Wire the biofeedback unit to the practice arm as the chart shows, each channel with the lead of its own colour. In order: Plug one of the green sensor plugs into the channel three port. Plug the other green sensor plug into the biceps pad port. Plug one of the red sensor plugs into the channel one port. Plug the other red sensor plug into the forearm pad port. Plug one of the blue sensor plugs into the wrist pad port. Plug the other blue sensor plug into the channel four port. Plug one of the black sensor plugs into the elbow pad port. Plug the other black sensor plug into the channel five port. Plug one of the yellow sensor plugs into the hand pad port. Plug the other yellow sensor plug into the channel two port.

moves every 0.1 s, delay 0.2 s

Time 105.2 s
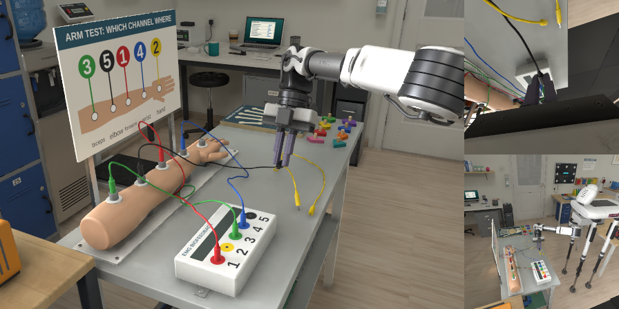C525 R524599451480591463588500453011e571536389

R496500495508490496500
R495501495510488496500
R495502495512487496500
R495501494513487496500
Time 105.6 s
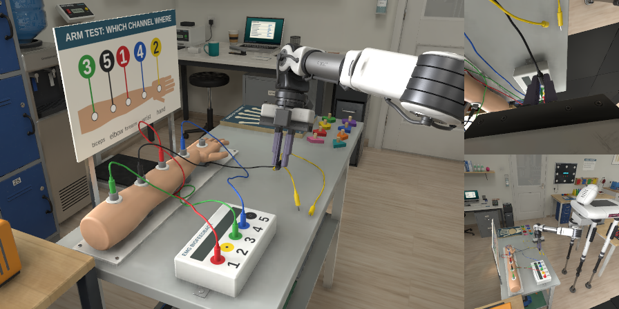C525 R523599449487594469592500462011e572539386

R495501494513486496500
R495501494513486497500
R495502494513486498500
R495501494513486499500
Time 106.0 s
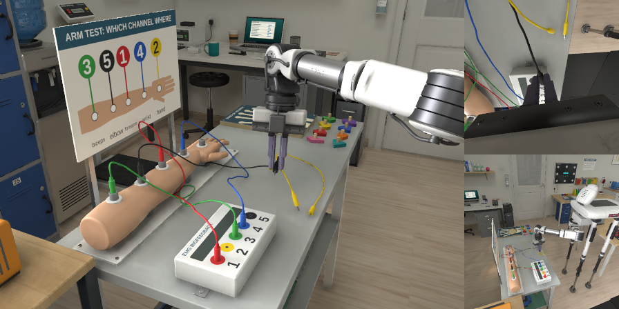C525 R521599447497599486598500481011e574544379

R494501494514486499500
R494501494514486499500
R495502494514486500500
R495502494513485501500
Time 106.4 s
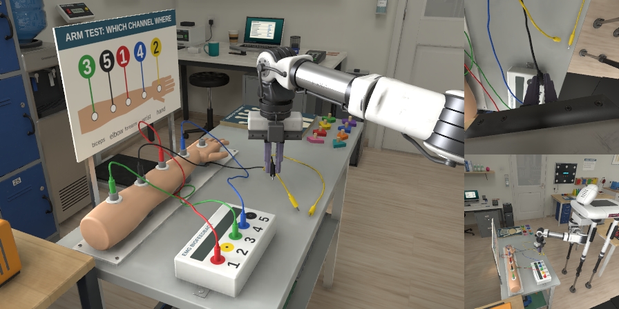C525 R519600444500600505600500500011e578550372

R495502495513485502500
R494502495513486503500
R494502494513486504500
R495502494513486504500
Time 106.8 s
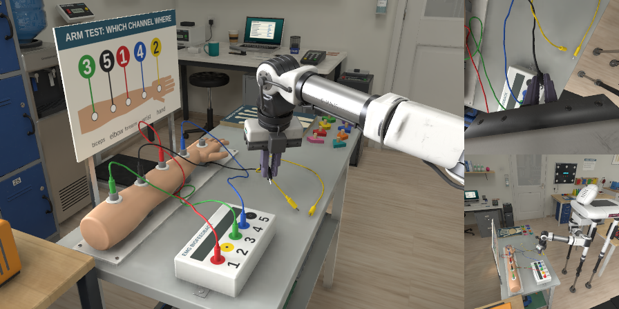C525 R516601442495597523598500521011e584556363

R495503495513486504500
R494503495513486505500
R494503494513486506500
R495503494512486507500
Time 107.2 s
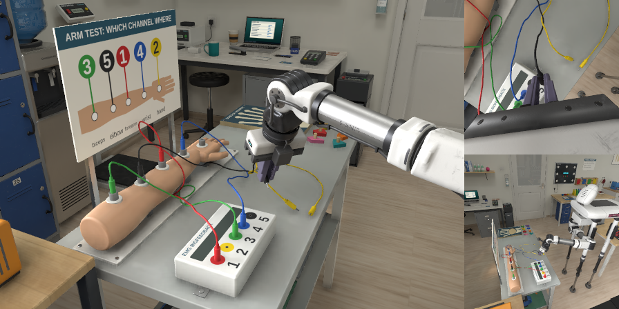C525 R514602440483591538591500540011e592563356

R495504495511485507500
R494504495511485508500
R494504495511486508500
R495504495511486509500
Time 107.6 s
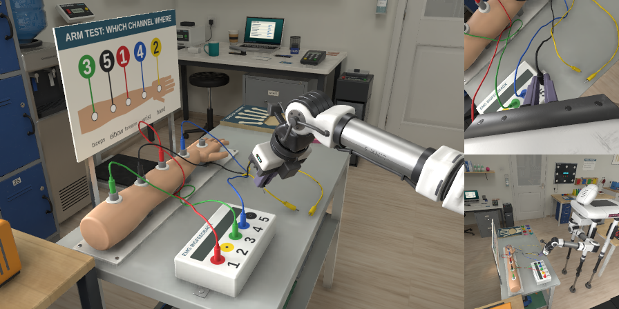C525 R512603438465581548581500559011e601570350

R495505495510486509500
R495506495509486510500
R495506496508485510500
R496506496508485511500
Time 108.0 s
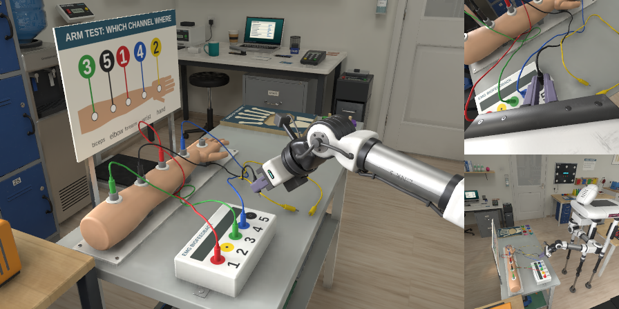C525 R510605436446568550568500573011e610577346

R496506496508486511500e514537500
R496506497507487511500
R497506497506488510500
R497507498504490508500
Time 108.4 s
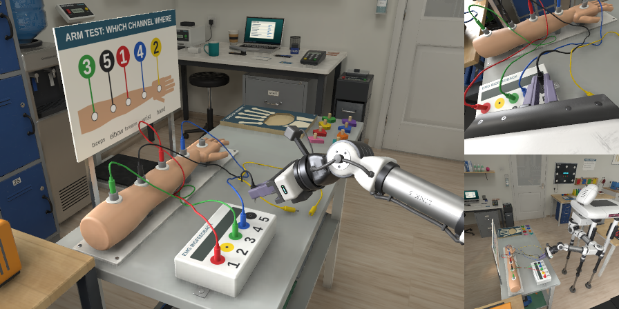C525 R508608434427552544552500585011e616591345

R497509497502494505500
R498512498
R498509498500499501500
R499505499
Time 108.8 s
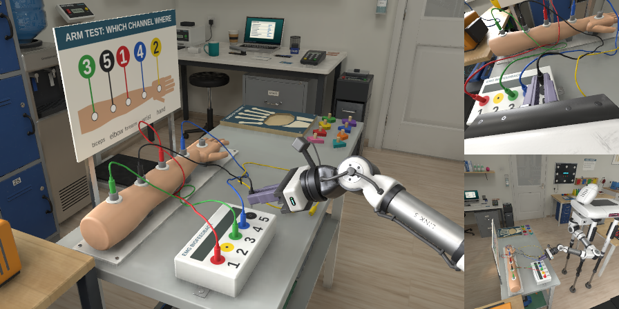C525 R507611433418542538542500591011e619604348

hold
hold
R500501500501500501500
R500502501
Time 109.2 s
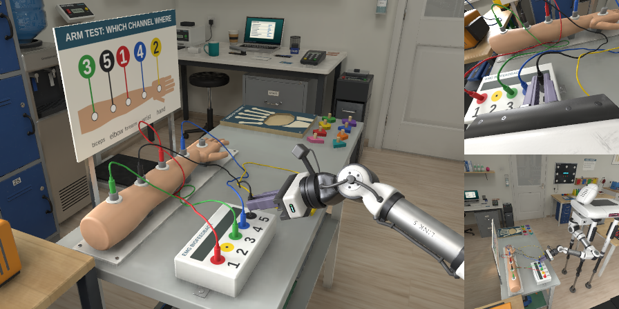C525 R507613433417542537541500591011e619606349

R500505500501500501500
R501507500
R500510500
R500512500
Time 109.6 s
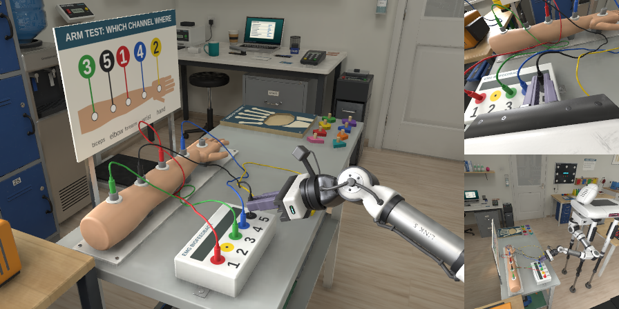C525 R507615433417541538541500591011e620608349

R500515500
R500517500e504506502
R500516500
R500513500499500497500
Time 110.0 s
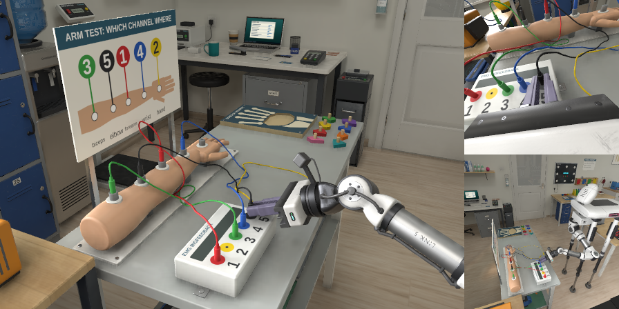C525 R507618433416539538541500591011e622612351

R500508500
R500503500
R500500500
R500499500
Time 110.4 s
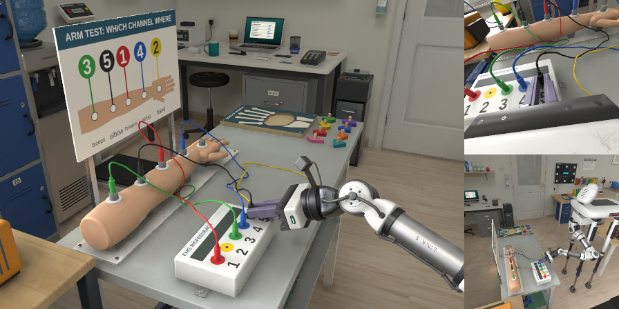C525 R507618433416538538542500591011e622611350

hold
hold
R500498500500500500511
hold
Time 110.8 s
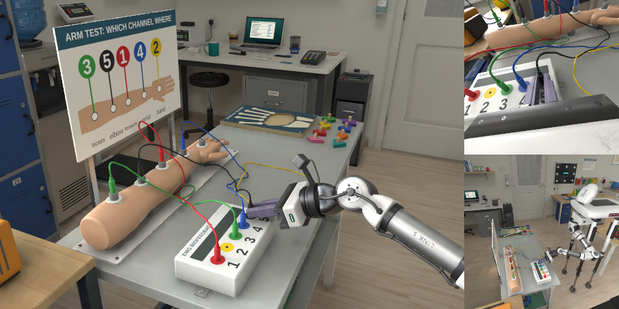C525 R507618433417541538541500591011e621610350

hold
R501500500
R506497498
R515490494500501499500
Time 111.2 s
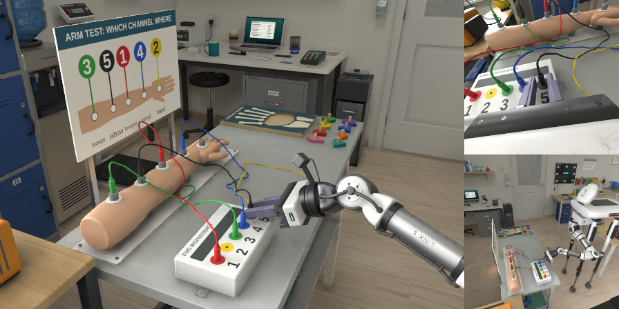C525 R507617433417540538541500591022e621610350

R519486492498504497500
R517486494496508493500e505444481
R513486497494512490500e497425482
R511485499493514488500
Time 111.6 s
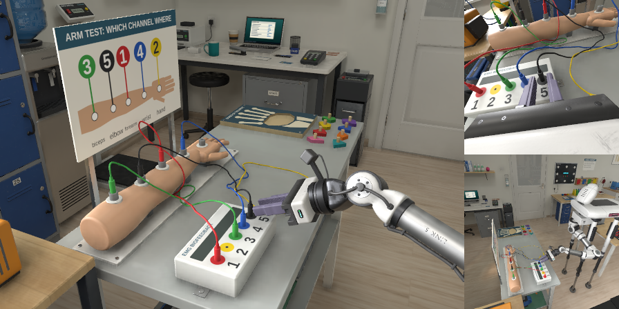C525 R513614431419544540545500589022e625598345

R510485500492514488500
R509484501492514489500
R508484502492515490500
R508483502491515490500
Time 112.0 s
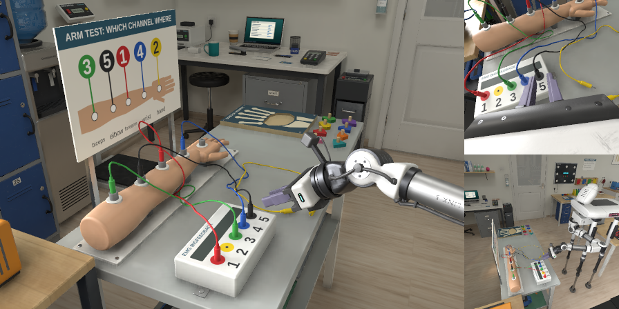C525 R517608430436560548561501580022e622569342

R509484504490515490500
R510484506490514490500
R510486507490514491500
R510488508489514492500
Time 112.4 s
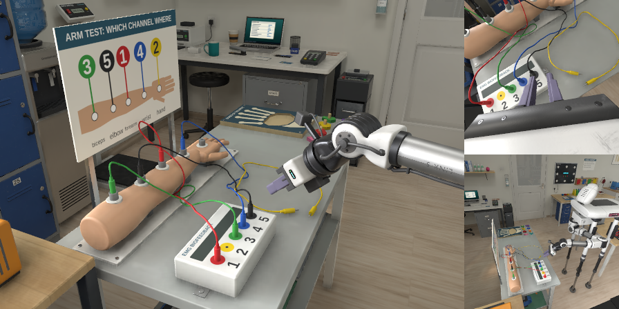C525 R520601431456575550576501565022e615560345

R511491510488514492500
R512492511488514493500
R513495512488514494500
R512497512488514494500
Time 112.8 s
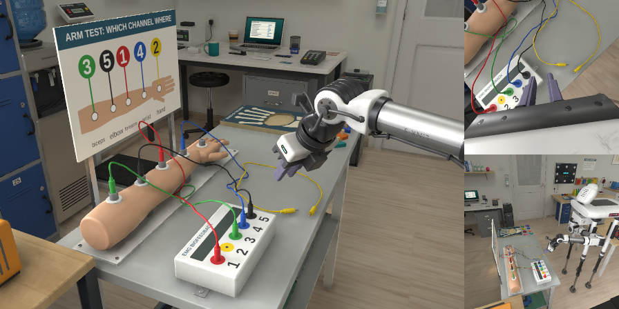C525 R525596435475586544587500549022e606552350

R512499514487515495500
R512500514487515496500
R512502514487514496500
R511503513486514497500e475495519
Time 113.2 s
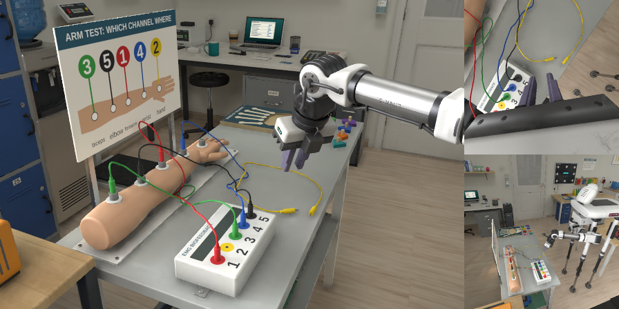C525 R530595441490594531596500530022e597545357

R511504513486514498500e474501519
R512504513486514499500e476500519
R512505512486514499500e476503519
R512506512486514500500e477502520
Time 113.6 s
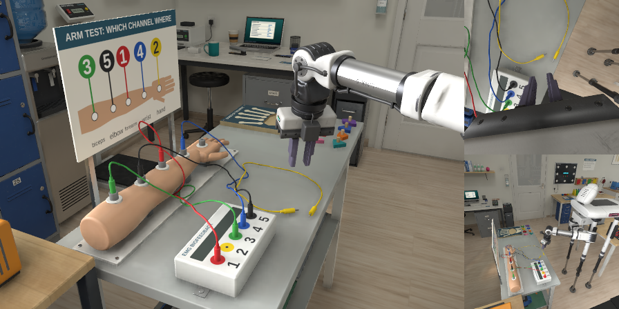C525 R535596446498599513599500510022e587543365

R511508512487514500500
R511508511486514501500
R511509510486514502500
R511510510487514503500
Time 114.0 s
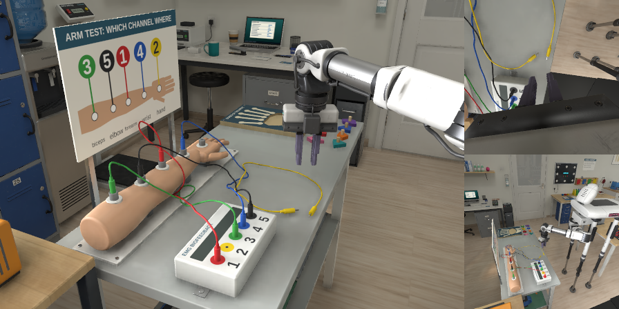C525 R539598451499600494599500490022e579542374

R511511509487514503500
R510512509487514504500e483502523
R510511508488513504500e482509520
R509511507490512504500e486506518
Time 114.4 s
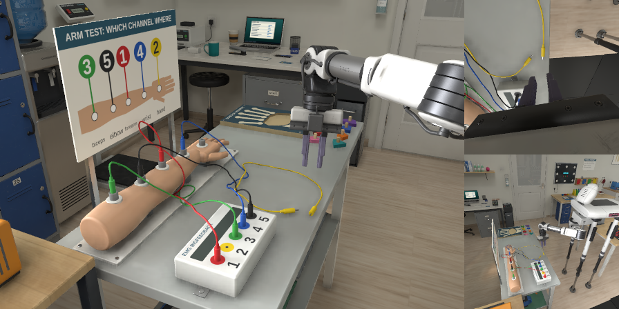C525 R544602455492597475595500470022e573538383

R508510505492509504500e491500516
R508511505494506503500
R506509504496504502500
hold
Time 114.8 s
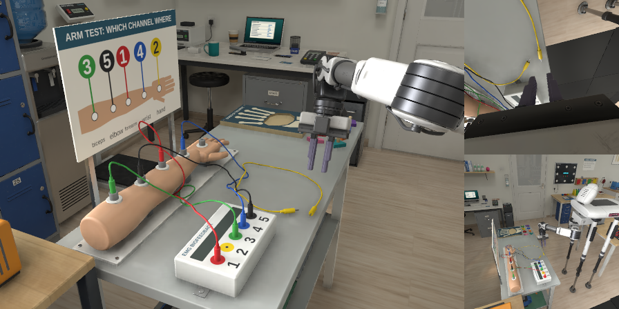C525 R547607458482592464590500456022e568540390

R501500501500500500500
hold
R500500500
R499506499
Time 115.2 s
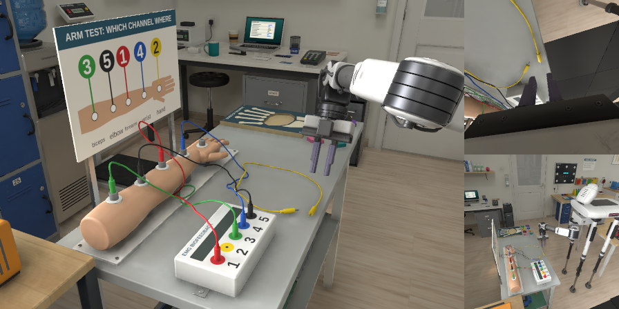C525 R548608459480591463589500454022e567540391

R498516497
R497525495500501500500
R497530495
R497531494500501500500
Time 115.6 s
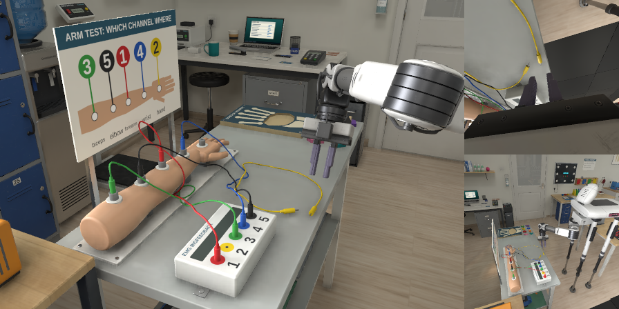C525 R548613458480591463589500454022e566543391

R497530495
R497526496
R498521497
R499517498
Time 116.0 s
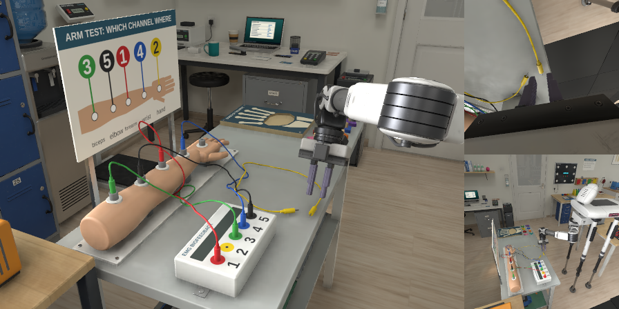C525 R547625455480591463588500453022e564548390

R499513498
R500508499
R500503499
hold
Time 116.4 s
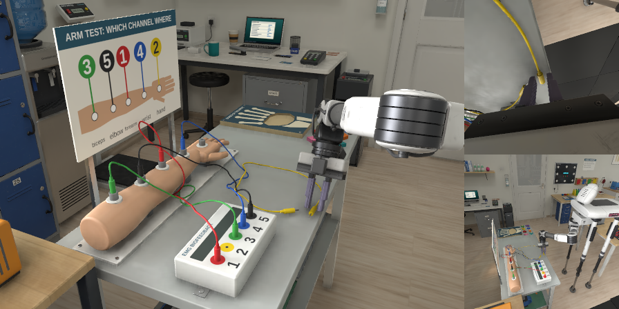C525 R546632454480591463588500453022e564551390

hold
R500500500500500500478
hold
hold
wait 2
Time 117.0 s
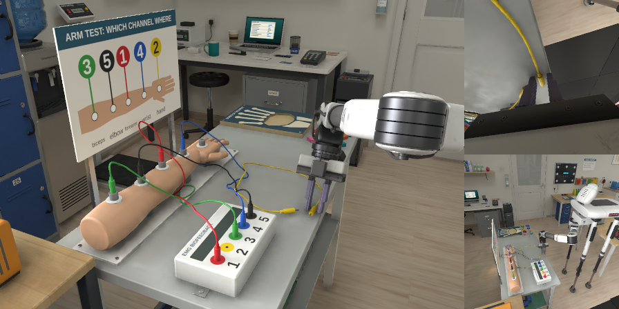C525 R546632454480591463588500453019e564551390

hold
R499494501
R498482502501499500500
R496473503503496498500
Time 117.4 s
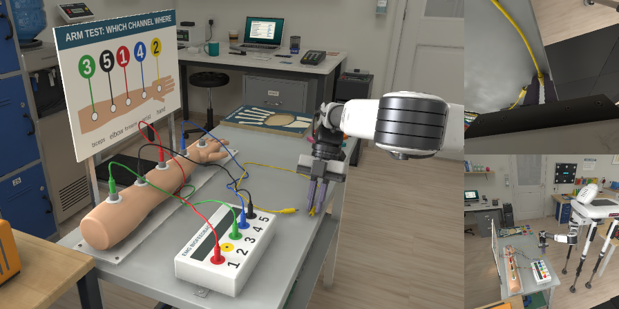C525 R546631454480591463588500453011e564551390

R495470504507492496500
R493470505510489495500
R492469506512486495500
R491468509513485496500
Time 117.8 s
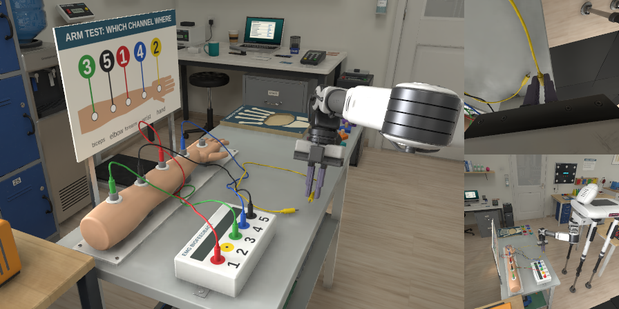C525 R544620456487594469592500462011e567547386

R489468511514485496500
R487470512514486497500
R485472513514486497500
R483474515514485498500
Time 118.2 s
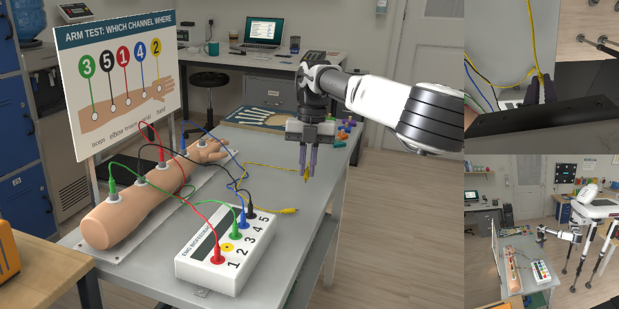C525 R540607460497599487598500482011e570547382

R481476516514485499500
R480479518514486500500
R479482520514486501500
R477485521513485501500
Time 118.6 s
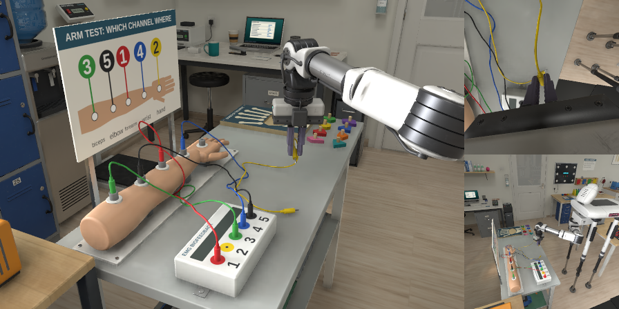C525 R532596467500600507600500503011e570548381

R476486522513485502500
R475489523514485503500
R474492523514486504500
R474495523514486504500
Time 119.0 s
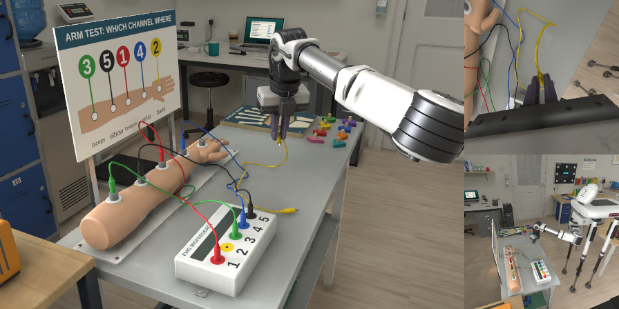C525 R522591476494597525597500524011e568550382

R474496524513485505500
R474498524513485506500
R474499524513485507500e495510504
R473501524512485507500e494512505
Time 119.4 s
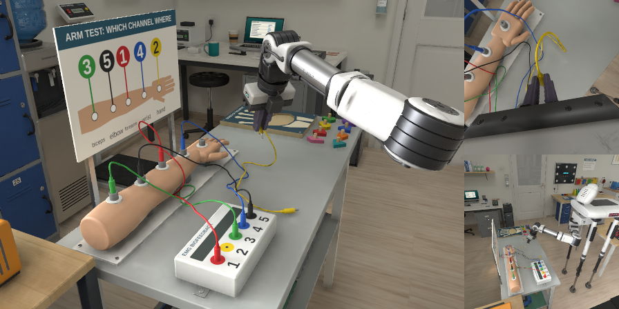C525 R512589486481589541590500543011e566554384

R473502524512485507500e494508507
R473502524511485508500e494504509
R474502524511485509500
R474504524510485510500
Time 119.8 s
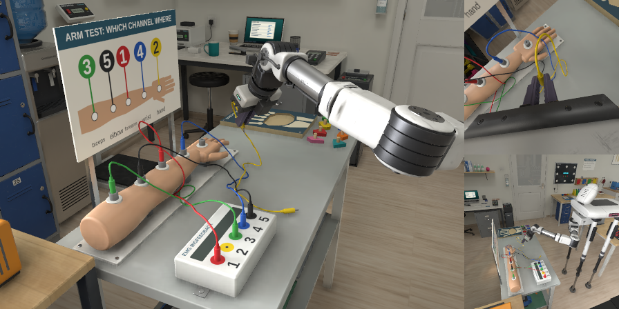C525 R500589496463579549579499561011e564557387

R473505523510485511500
R473506523509485511500
R474508523509485511500
R474510522508485511500
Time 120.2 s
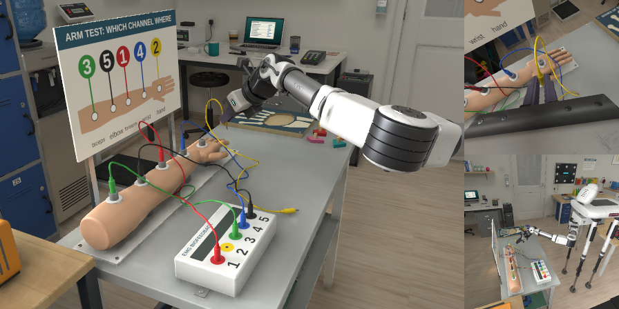C525 R489591505442565549565500576011e560559393

R475512521507486512500
R478514519506487512500
R483516515505488511500
R487517511504491508500
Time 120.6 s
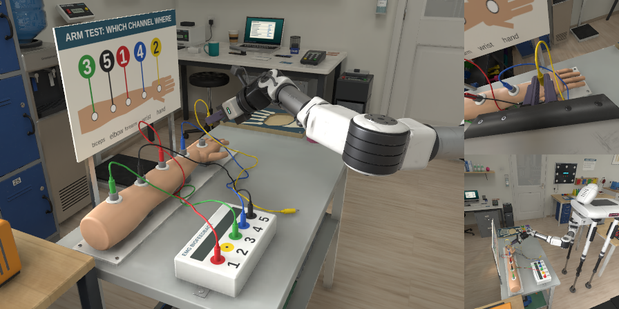C525 R479595514424549543549500587011e555568404

R491516507502495504500
R495513504
R498507502
hold
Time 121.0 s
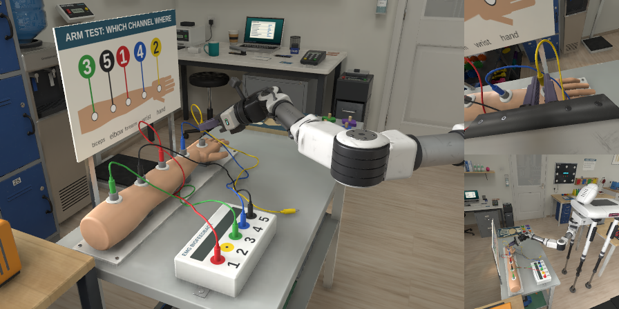C525 R475602518417542538542500591011e553576410

hold
hold
hold
hold
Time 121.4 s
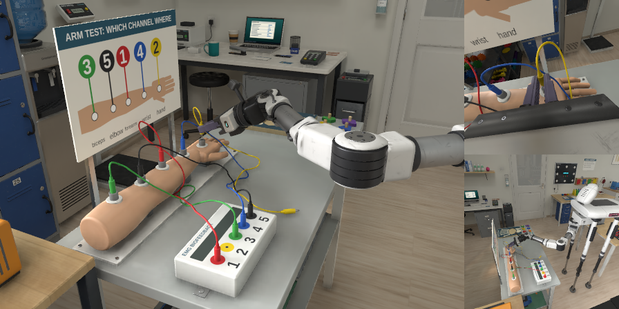C525 R475602518417542538542500591011e553576410

R500501500501500501500
R500502501501500502500
R500505501501500502500
R501507500
